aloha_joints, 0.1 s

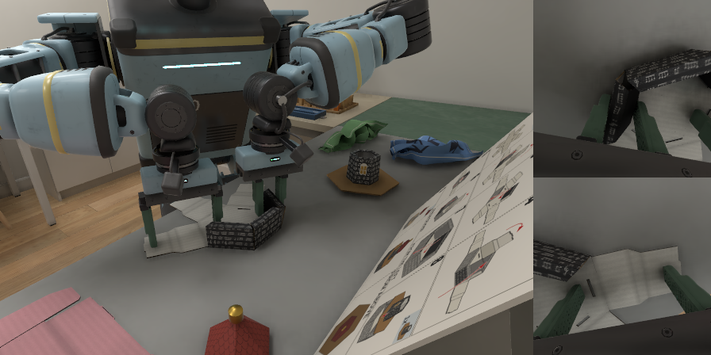R joints 119 33 -94 115 -96 87 -98, 443 -110 15, 0 -2 -100, 2 -100 2, 99. L joints 134 20 -110 110 95 -71 88, 439 47 24, 1 -1 -100, 1 -100 1, 30. Torso joints 318. Base. Camera 919 -150 337, -84 33 -44, 38 93 -1
[2.347, 0.353, -1.914, 1.927, 1.653, -1.238, 1.540, 0.28, 2.079, 0.568, -1.645, 2.005, -1.672, 1.513, -1.718, 0.90, 0.318, 0.000, 0.000, 0.000]

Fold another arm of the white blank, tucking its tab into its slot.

[2.343, 0.352, -1.916, 1.923, 1.650, -1.236, 1.537, 0.27, 2.074, 0.551, -1.663, 1.992, -1.683, 1.524, -1.707, 0.91, 0.317, 0.000, 0.000, 0.000]
